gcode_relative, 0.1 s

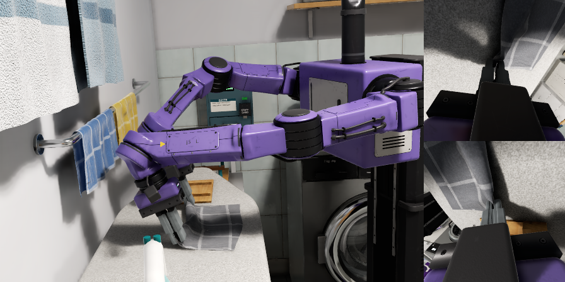R 525 -33 165, -31 12 -94, 88 -34 -34, 2. L 604 173 166, -31 12 -94, -88 34 33, 8. Base. Camera 802 1156 612, -28 -93 -23, -95 30 -7

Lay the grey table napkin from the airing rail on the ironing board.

T1 G91 G1 X0.0 Y0.0 Z0.0 A0.0 B0.0 C0.0 S0.0
T2 G91 G1 X0.0 Y0.0 Z0.0 A0.0 B0.0 C0.0 S6.6
